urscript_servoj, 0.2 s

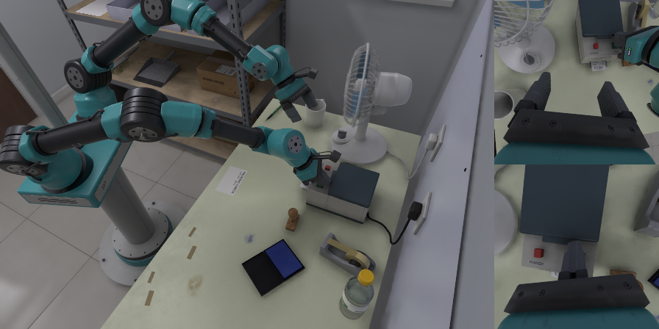R joints -6 67 65 -66 25 -120, 927 -155 115, 61 -4 -79, -7 -100 0, 0. L joints -15 55 68 -5 23 159, 859 45 225, 54 -39 -75, -57 -82 1, 80. Camera 839 -784 908, -15 64 -75, 99 13 -9
servoj([-0.1129, 1.1638, 1.1263, -1.1473, 0.4285, -2.1029]) # right
rq_move(255) # right
servoj([-0.2599, 0.9667, 1.1835, -0.0926, 0.4090, 2.7676]) # left
rq_move(39) # left

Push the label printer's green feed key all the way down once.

servoj([-0.1114, 1.1712, 1.1217, -1.1460, 0.4295, -2.1044]) # right
servoj([-0.2605, 0.9686, 1.1810, -0.0922, 0.4101, 2.7676]) # left
rq_move(1) # left
